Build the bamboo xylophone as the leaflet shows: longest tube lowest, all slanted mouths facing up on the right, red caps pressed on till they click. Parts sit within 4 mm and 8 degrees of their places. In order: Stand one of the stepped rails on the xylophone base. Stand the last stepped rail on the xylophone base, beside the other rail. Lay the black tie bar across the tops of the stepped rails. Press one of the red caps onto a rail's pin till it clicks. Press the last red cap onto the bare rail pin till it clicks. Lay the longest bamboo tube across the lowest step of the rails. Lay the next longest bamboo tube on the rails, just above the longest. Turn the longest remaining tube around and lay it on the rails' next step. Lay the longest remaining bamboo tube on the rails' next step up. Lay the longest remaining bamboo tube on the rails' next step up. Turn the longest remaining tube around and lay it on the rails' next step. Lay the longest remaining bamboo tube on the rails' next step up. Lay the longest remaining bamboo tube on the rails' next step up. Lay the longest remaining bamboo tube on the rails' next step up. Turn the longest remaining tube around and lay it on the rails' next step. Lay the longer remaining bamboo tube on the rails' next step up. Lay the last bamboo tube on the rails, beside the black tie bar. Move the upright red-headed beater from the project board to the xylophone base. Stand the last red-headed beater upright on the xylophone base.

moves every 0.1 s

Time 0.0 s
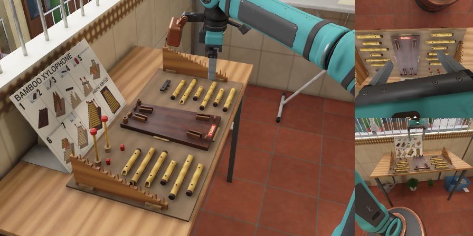C537 R524641495500600500486500401110

R501499499
R497500496
R492502492
R481507484
R469513476500501501500
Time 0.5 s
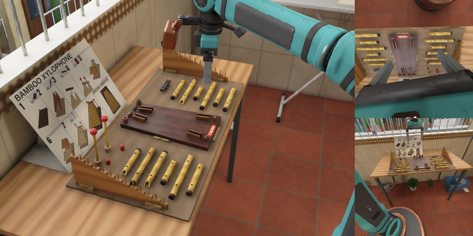C537 R519643492500600500486500401110

R460517469500502502500
R456519466500503503460
R455519465501504503460
R454520464501505504460
R454519464501505504460
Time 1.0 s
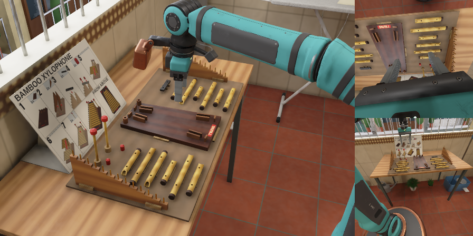C537 R498653477497600501480501402060

R454519465500505504462
R454520465500505504500
R454520465500505504500
R454519465501505504500
R454519465501505504500
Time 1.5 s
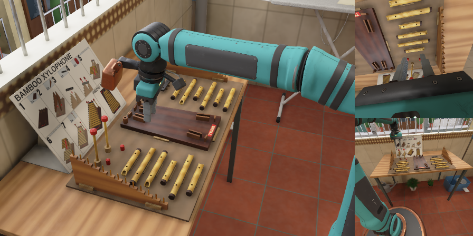C537 R475662461492600503472501404032

R454520466501505504500
R454521466501504504500
R455521466500503504500
R456524466500502503500
R460526469500502502500
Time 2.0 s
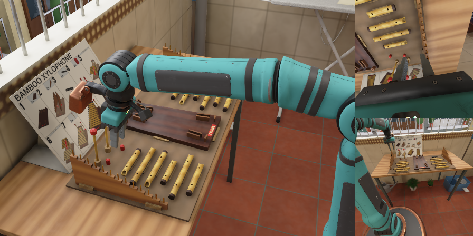C537 R454673446487599505467500406032

R465527474
R476525481
R486521489
R494515495
R499509498
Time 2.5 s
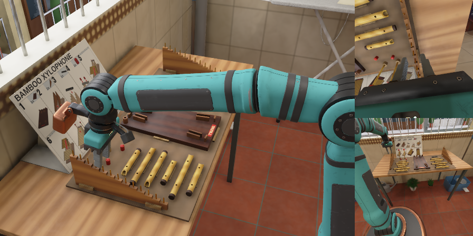C537 R445684439487599505466500406032

R500505499
hold
hold
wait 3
R502498499
hold
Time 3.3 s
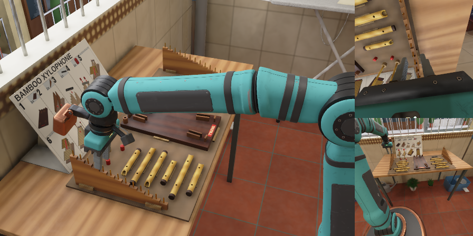C537 R445685439487599505466500406032

hold
R501498500
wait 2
R501500499
R501505500
R501513500
R501522501
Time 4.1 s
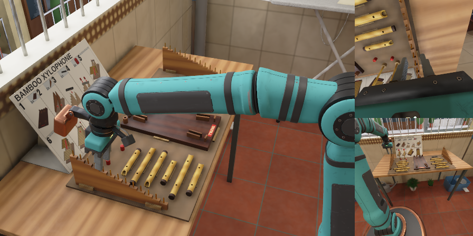C537 R445687439487599505466500406032

R501528501
R501525500
R501518500
R501510499500500500500
R501506500
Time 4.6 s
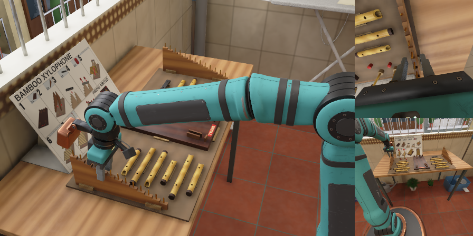C537 R445697440487599505466500406032

hold
hold
hold
R501499499500500500468
hold
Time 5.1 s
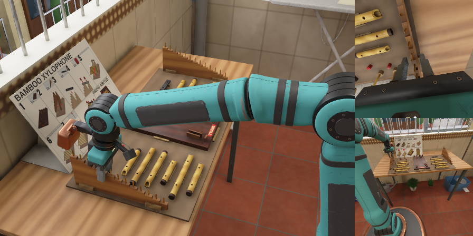C537 R445698440487599505466500406020

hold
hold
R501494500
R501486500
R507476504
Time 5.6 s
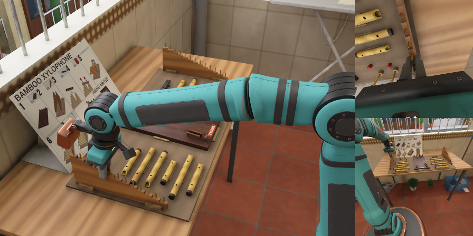C537 R445697440487599505466500406010

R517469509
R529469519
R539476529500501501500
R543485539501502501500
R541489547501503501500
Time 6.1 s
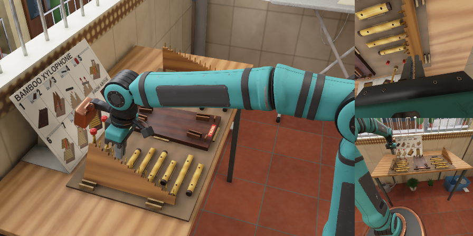C537 R458685450486599505465499406000

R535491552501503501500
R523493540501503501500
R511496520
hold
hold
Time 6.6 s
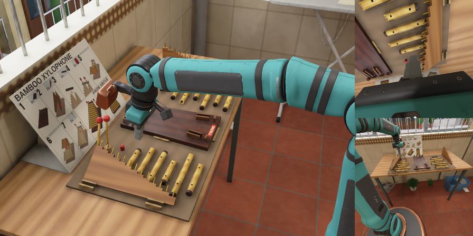C537 R468683465485599506462500408000

R502500498497501503540
R503503498493501506500
R504506497489502510500
R505509497486502511500
R506509497485502513500
